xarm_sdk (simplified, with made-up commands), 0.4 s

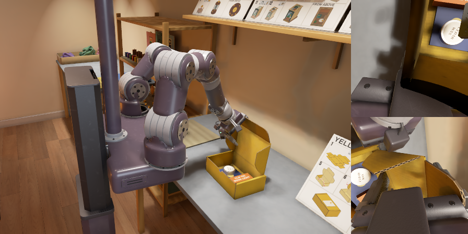R 518 61 186, 67 5 -74, 74 4 67, 94. L 531 113 70, 17 -46 -87, -99 -5 -16, 0. Base. Camera -186 -860 756, 35 85 -40, 93 -37 2
right.set_servo_cartesian([518.0, 61.4, 185.6, 138.1, -0.7, 93.4])
right.set_gripper_position(850)
left.set_servo_cartesian([531.4, 113.0, 69.9, -169.5, -27.7, -91.9])
left.set_gripper_position(0)
base.move(0.0, 0.0, 0.0)

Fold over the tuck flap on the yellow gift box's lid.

right.set_servo_cartesian([513.1, 58.4, 208.3, 141.8, 0.6, 92.6])
left.set_servo_cartesian([529.0, 112.8, 70.8, -169.5, -27.7, -92.0])
left.set_gripper_position(5)
base.move(0.1, 0.0, 0.0)
